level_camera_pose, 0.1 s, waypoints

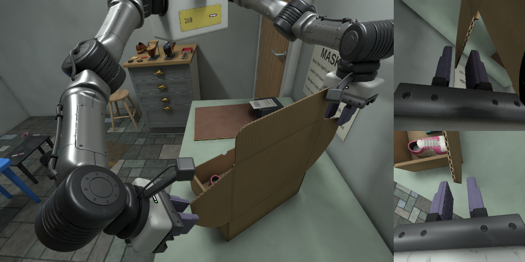R -55 324 178, 56 77 32, 50 0 -87, 24. L 329 285 400, 0 100 0, -50 0 87, 24. Base. Camera 564, -6 60 80, 100 9 0
R486581295556577532550500413024 L582571350500600500450500587024 B500500500

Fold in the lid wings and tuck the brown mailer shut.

R488584296 L582575350500600500450500587024
